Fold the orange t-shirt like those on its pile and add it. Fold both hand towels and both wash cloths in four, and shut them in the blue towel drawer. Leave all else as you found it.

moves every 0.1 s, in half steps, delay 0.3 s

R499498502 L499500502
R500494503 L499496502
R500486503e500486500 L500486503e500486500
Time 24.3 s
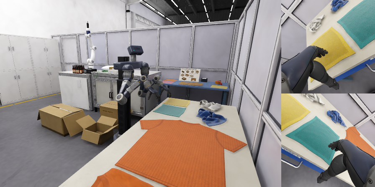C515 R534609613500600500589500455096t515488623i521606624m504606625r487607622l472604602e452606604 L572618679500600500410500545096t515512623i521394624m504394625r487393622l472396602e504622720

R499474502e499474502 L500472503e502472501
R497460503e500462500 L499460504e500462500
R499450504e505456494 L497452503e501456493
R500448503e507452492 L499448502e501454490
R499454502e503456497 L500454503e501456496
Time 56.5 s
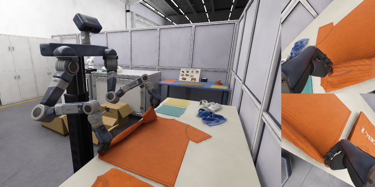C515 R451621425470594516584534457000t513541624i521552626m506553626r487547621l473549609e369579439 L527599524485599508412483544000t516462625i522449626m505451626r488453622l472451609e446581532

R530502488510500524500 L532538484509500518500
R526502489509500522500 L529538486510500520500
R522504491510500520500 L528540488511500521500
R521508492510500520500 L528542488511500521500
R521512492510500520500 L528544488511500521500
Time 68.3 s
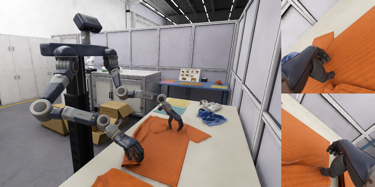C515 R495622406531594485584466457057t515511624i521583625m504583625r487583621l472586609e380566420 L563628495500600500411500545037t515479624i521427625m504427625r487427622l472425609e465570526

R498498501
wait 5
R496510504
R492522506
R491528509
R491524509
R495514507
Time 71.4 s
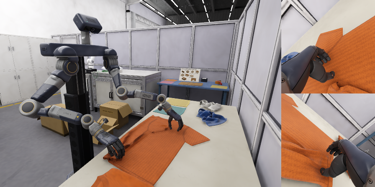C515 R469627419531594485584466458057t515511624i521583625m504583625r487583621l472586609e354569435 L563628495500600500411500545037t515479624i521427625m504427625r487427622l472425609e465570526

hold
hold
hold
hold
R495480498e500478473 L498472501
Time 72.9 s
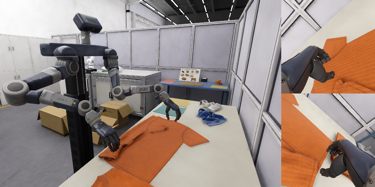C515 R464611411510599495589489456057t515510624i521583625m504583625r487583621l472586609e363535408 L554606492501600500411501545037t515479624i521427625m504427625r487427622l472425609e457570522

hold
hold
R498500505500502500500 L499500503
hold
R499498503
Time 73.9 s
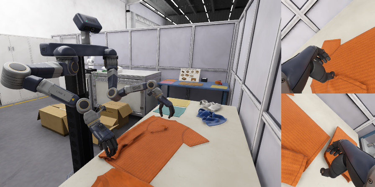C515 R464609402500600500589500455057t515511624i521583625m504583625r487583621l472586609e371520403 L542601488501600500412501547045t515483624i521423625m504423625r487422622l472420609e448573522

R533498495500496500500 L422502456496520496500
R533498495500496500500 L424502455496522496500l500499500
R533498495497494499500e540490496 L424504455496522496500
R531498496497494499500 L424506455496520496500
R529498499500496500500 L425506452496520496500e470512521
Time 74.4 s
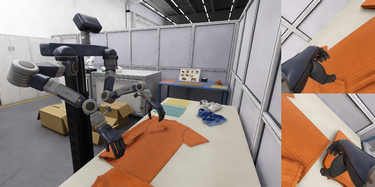C515 R473609399500600501591500460057t515511624i521583625m504583625r487583621l472586609e382517401 L521602475505600495423507563057t515489624i521417625m504417625r487417622l472415609e435580530

R527498500500496500500 L427506452496520496500e474510515
R527498500499496498500 L429504451496520496500
R525498501499496498500 L429504448494520496500
R525500505500496500500 L425506443492518497500
R524502508500496500500 L421508441492518497500
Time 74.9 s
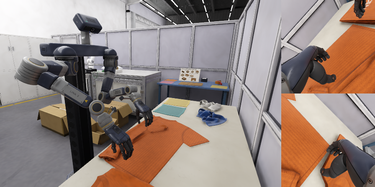C515 R481609398500600500593500464057t515511624i521583625m504583625r487583621l472586609e391515401 L501604462509599490437514576057t515489624i521417625m504417625r487416622l472414609e428584537

R525504510 L419508435492518497500
R525506510499498498500 L417508432491518496500e479492495
R525508510499498498500 L417510432491518496500
R527510513499496498500 L418512434492518497500
R524512513 L423514435492518497500
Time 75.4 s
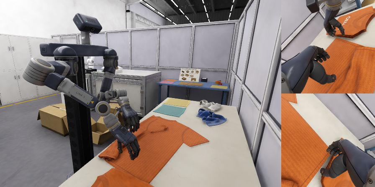C515 R489610399500600500594500467057t515511624i521583625m504583625r487583621l472586609e398516401 L480606443510598481451521585057t515489624i521417625m504417625r487416622l472414609e423584539

R522512513500498500500 L429516439491516496500
R519516511500498500500e525510505 L437520444491516496500
R516520510499496498500e525514505 L446522451491518496500
R511522508 L458524461492518497500
R505528506499498498500 L470530470492516497500
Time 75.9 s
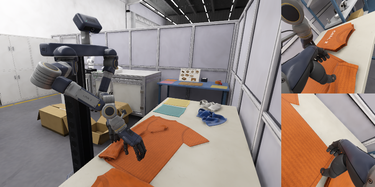C515 R495614402501600500595499469057t515511624i521583625m504583625r487583621l472586609e404520403 L460611425510596473467529590057t515489624i521417625m504417625r487416622l472414609e420581535

R503548505 L482550482495512498500
R500564504 L491566491e508494494
R500544504 L496546497
R498514501498500501500 L498514501497500499500
hold
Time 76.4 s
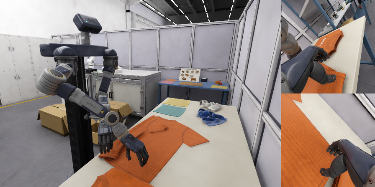C515 R497626403502600500596498471057t515511624i521583625m504583625r487583621l472586609e408530404 L452623417508594468478533592057t515489624i521417625m504417625r487416622l472414609e422581533

R497496504
hold
hold
R499498503
hold
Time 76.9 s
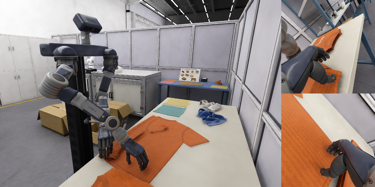C515 R497628403502600499596498471057t515511624i521583625m504583625r487583621l472586609e408531405 L452625417508594467479534591057t515489624i521417625m504417625r487416622l472414609e422581533

R500496504
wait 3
R499506503 L500506500
R499512503 L500512500
R499514503 L499516503
R499514503 L499514503
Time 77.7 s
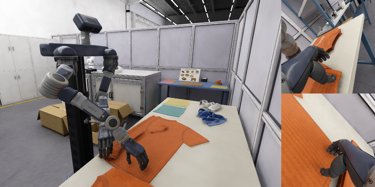C515 R497628403502600499596498471057t515511624i521583625m504583625r487583621l472586609e408531405 L452625417508594467479534591057t515489624i521417625m504417625r487416622l472414609e423581533

L499510503
hold
hold
hold
R511502499500498500500m500501500 Lt501502500
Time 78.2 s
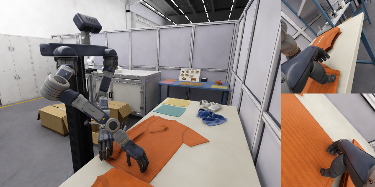C515 R497631403501600499596498471057t515511624i521583625m504583625r487583621l472586609e409533405 L452627417508594467479534591056t515488624i521417625m504417625r487416622l472414609e423580532

R522502496500494500500e524504508
R530502494499494498500e521516510
R530502494499494498500e516522510 Lt501503500
R530502492500494500500t501502501e517520512
R530502492
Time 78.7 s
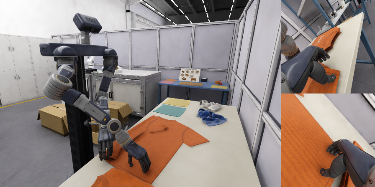C515 R501631402502600499597498474059t515509624i521583625m504583625r487583621l472586609e412534407 L452627417508594467479534592056t515488624i521417625m504417625r487416622l472414609e423580532

R529502495499496498500t501503501 Lt501503501
R529502495499494498500t500502500i500499500r500498500l500497500 L500506504
R530502492499494498500t500508500i500496500m500498500r500494500l500494500
R530502492499494498500t500516498i500492499m500496499 Lt501504500
R529502495499494498500t501524497i500489499m500494499l500497500
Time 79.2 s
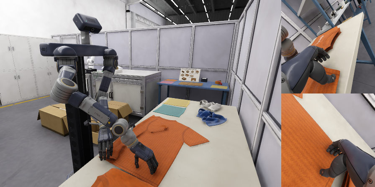C515 R509631400501600500598499479060t515508625i521583625m504583625r487583621l472585609e417539410 L452627417508594467479534591056t515488624i521417625m504417625r487416622l472414609e423580532

R527502496t501518497m500494499r500496500l500496500
R517502498500498500500t500509499i500495500m500494500r500494500l500493500
Rt499503500i500497500m500495500r500492500l500492500 Lt501505500
R503500501499498498500t499500501i500499501m500497501l500494500
Rm500498501r500495500l500496500 Lt501506500
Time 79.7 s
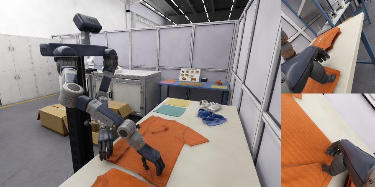C515 R516631398501600500598499483033t516525623i521571624m504575624r487575621l472576609e422544414 L453627416508594467479534591055t515488624i521417625m504417625r487416622l472414609e423580532

Rt499500500m500498500l500497500
R498502501i500499500m500498500r500497500l500497500 Lt502506500
Rr500497500l500497500
R498492501t500506499i500497499m500497500 L497496504t501497500i500506500m500506500r500506500l500506500
R498460501t501518496i500491498m500495499e494468483 L498464505t500489500i500512500m500512500r500512500l500512500
R498436501499502498500t502531490i499485496m500491498e488448475 L504434507501496502500i500512500m500512500r500512500l500511500
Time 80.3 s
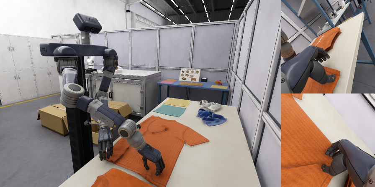C515 R517631398501600500599499483033t516522624i521569625m504570625r487566621l472568609e422545414 L453627416508594467479534591056t515488624i521417625m504417625r487416622l472414609e423580532

R491440504500506500500t503530488i499484495m500490497r500499500l501498500e491450478 L511432517504490503500t500489500i500510500m500507500r500507500l500509500
R482458504501508502500t499487504i500507502m500502501l500499500e489458483 L522446531505486502500t500497500i500504500m500505500r500505500
R477468503501508502500r500504500l500504500 L539456547508484503500t500497500i500503500l500503500
R472474503500506500500r500504500l500504500 L555462562509482504500t500499500i500501500m500501500
R478484504500504500500t499492502 L546476553508488503500t501489498i500506499m500502499
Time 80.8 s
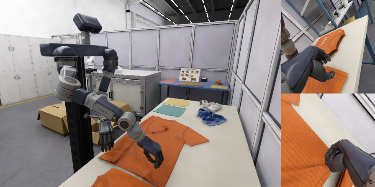C515 R515619398501600500598499480000t517547618i520558623m504561623r487564621l472566609e419533409 L455614420509595470472532591030t515476624i521432625m504430625r487430622l472429609e420581534

R488492504 L520490526t500498500i500501500m500501500
Lt501490498i500505499m500504499
Lt499504501i500497501m500500501
R497498504 L503498505
R492496506500502500500 L522494527501494502500
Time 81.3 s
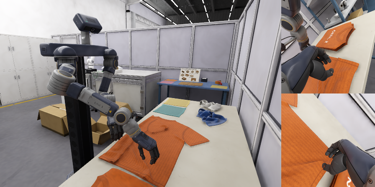C515 R511616398501600500597499477026t515526624i521567625m504567625r487568621l472569609e415528406 L464609430509596475464526590020t515470624i521435625m504434625r487432622l472430609e421582537

R485494505500504500500 L545490551504488503500t500502500m500499500
R481492507500506500500 L560490562505484502500
R481492507500506500500 L562492563505484502500
R480494505498506501500 L562492561505484502500
R479496506499506503500 L562492556506486504500e507502501
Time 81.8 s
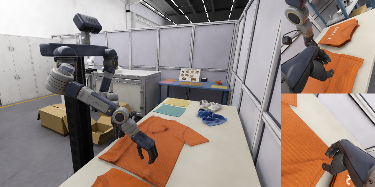C515 R508615398501600500597499474026t515526624i521567625m504567625r487568621l472569609e414525406 L472608438510597478457524587025t515473624i521433626m504433625r487432622l472430609e423584540

R479498508501506502500 L564496557506484504500e507500496
R480496505500506500500e494486496 L563496556505484502500e510500497
R479496508500506500500e494486496 L563498556505484502500e513500496
R479498508500504500500e492492497 L565500555504484504500e513498491
R479498506500504500500 L567502554504484504500e516496488
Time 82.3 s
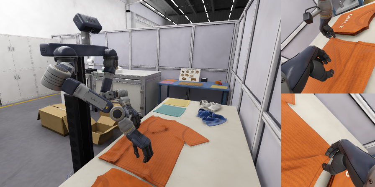C515 R503614399500600500595500468026t515526624i521567625m504567625r487568621l472569609e411521404 L490607454510598485444518581025t515473624i521433626m504433625r487432622l472430609e426586542

R479498506500506500500 L566500552504484503500e516494483
R479500508 L568500551504484503500
R479500508500504500500 L569502553504484504500
R479500506500504500500 L569506553504484504500
R479500508500504500500 L570506550504484503500
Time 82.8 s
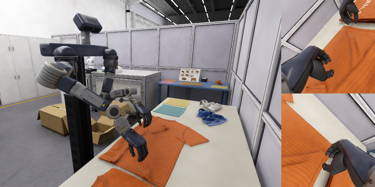C515 R498614400500600500593500464026t515526624i521567625m504567625r487568621l472569609e407520403 L508607468508599490432513572025t515473624i521433626m504433625r487432622l472430609e430585538

R479498506500506500500 L571508548504484503500
R479498506 L571506548504484504500
R477500507499504503500e490498498 L571508548504484504500
R479502508501506502500e493500499 L572510547504484503500
R479502506500504500500 L574512546504484503500
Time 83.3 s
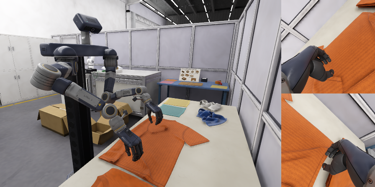C515 R492614401501600500592500460026t515526624i521567625m504567625r487568621l472569609e401521402 L528609482504600495421506561025t515473624i521433626m504433625r487432622l472430609e439582532

R477502507500504500500 L573512544502484504500
R477502507500504500500 L575514543504484503500e556474477
R479500506500504500500 L571514540504484503500e556472479
R487500504 L546508526
hold
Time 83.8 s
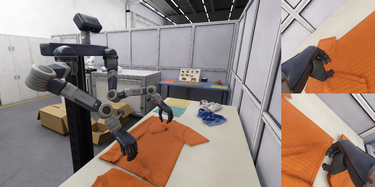C515 R486615402500600500590500456026t515526624i521567625m504567625r487568621l472569609e396523401 L548613493501600499413501549025t515473624i521433626m504433625r487432622l472430609e452575526

L499498503
R497498504
hold
B505500500
B515500500
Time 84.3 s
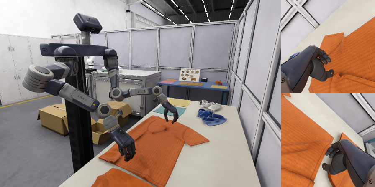C515 R485615403500600500590500455026t515526624i521567625m504567625r487568621l472569609e394523401 L554614496500600500411500545025t515473624i521433626m504433625r487432622l472430609e457573525

B526500500
B535500500
B543500500
B547500500
B548500500
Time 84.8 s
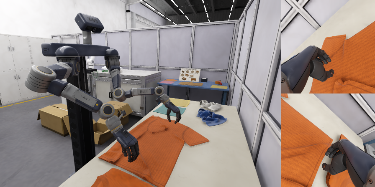C515 R493615398500600500590500455026t515526624i521567625m504567625r487568621l472569609e404523397 L563614492500600500411500545025t515473624i521433626m504433625r487432622l472430609e466573520

B546500500
B542500499
B535500499
B526500500
B515500501
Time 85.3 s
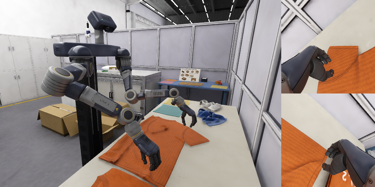C515 R516615387500600500589501455026t515526624i521567625m504567625r487568621l472569609e426523386 L586614480500600500411500545025t515473624i521433626m504433625r487432622l472430609e488573509

hold
hold
hold
hold
hold
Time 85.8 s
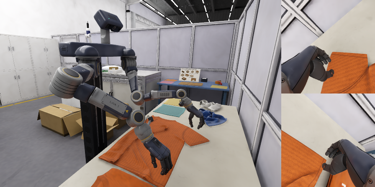C515 R523615384500600500589500455026t515526624i521567625m504567625r487568621l472569609e432523382 L592614477500600500411500545025t515473624i521433626m504433625r487432622l472430609e494574506

hold
hold
hold
hold
hold
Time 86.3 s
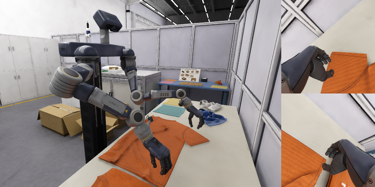C515 R523615384500600500590501455026t515526624i521567625m504567625r487568621l472569609e433523382 L593614477500600500411500545025t515473624i521433626m504433625r487432622l472430609e495573506

R504506500 L533510477
R509516496499500498500 L566522454499500498500
R509528496 L564532455
R505538497499500498500 L545542469
R501550502 L523552484498498496500
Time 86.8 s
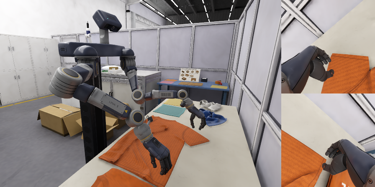C515 R523617383500600500589500455026t515526624i521567625m504567625r487568621l472569609e433525383 L599616472500600500411500545026t515473624i521433626m504433625r487432622l472430609e502569504

R497556504e508552512 L506556495
R497542504497500499500e507538510 L498544501499500498500
R499522503e507520505 L499522503
R499510503e506512504 L499512503
R499508503e504508503 L497508504
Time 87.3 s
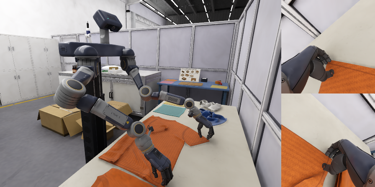C515 R524630383501600500589499455026t515526624i521567625m504567625r487568621l472569609e434536385 L606630467501600499411501545026t515473624i521433626m504433625r487432622l472430609e510566507

Re505506502 L497508504
hold
hold
Lt500501501
Rt501504500i500497500m500496500r500496500l500496500 Lt500497501i500505500m500504500r500505500l500504500
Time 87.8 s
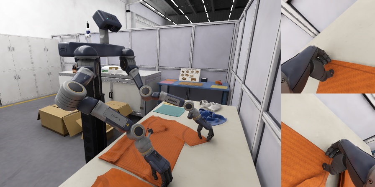C515 R524631383501600499590498455026t514527624i521567625m504567625r487568621l472569609e435537385 L606631467502600499411502545025t515473624i521433626m504433625r487432622l472430609e511566507

Ri500496500l500495500 Lt500496500m500505500l500505500
Rm500496500r500495500l500494500 Lt500494500i500506500m500505500r500506500l500505500
Rt501504500i500496500m500496500r500495500l500494500 Lt500494500i500506500m500505500r500506500l500506500
Ri500496500m500496500r500495500l500494500 Lt500495500i500506500m500505500r500506500l500506500
Rt501504500i500496500m500496500r500495500l500494500 Lt500494500i500506500m500505500r500506500l500506500
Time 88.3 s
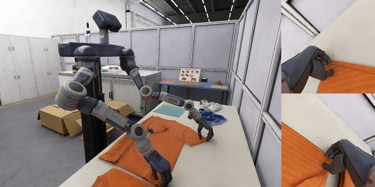C515 R524631383501600499590499456020t514529624i521564625m504563625r487564621l472565609e435537385 L606631467502600499411502545018t515471625i521438626m504437625r487437622l472434609e511566507

Rt500504500i500496500m500495500r500495500l500494500 Lt500494500i500506500m500505500r500506500l500506500
Rt500504500i500496500r500495500l500494500 Lt500494500i500506500m500505500r500506500l500506500
Rt500504500i500496500m500495500r500495500l501494500 Lt500493500i500507499m500506500r500506500l501506500
Rt500505500i500495500m500495500r500495500l501494500 Lt501493499i500507498m500506499r500506500l501506500
Rt501505500i500495500m500495500r500495500 Lt501492499m500506499r500505500l501505500
